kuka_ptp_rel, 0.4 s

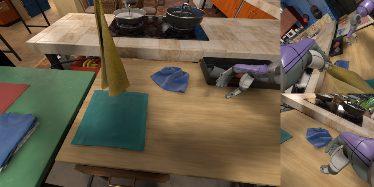R joints 141 85 -122 114 -92 41 -152, 480 -312 972, -3 30 -95, 99 11 0, 41, tips 15 19 124, 21 75 125, 4 75 125, -13 75 121. L joints 135 44 -76 81 124 -72 -28, 539 100 1253, 8 -24 -97, -31 92 -26, 0, tips 15 -41 126, 21 -54 127, 4 -51 127, -13 -47 122. Torso joints 427. Base. Head 0 49. Camera 166 0 1306, 66 0 -75, 0 -100 0

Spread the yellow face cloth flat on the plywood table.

; hold
